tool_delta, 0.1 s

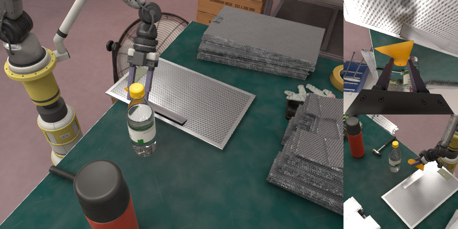R -104 599 595, -17 83 -53, 95 0 -30, 38. Camera 1515, 0 75 66, 100 1 0

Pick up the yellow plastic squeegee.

R479466532509498512490
